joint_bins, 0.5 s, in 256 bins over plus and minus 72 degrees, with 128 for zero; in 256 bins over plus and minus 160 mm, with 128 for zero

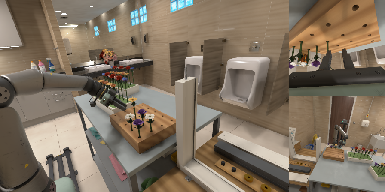R joints -69 -6 -33 114 -55 65 93, 474 105 257, 61 -42 -67, 57 82 0, 28. Torso joints 255. Base. Camera 195 -524 566, 52 78 -35, 81 -58 -10

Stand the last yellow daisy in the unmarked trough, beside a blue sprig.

137 134 121 133 126 116 132 64 128 128 128 128
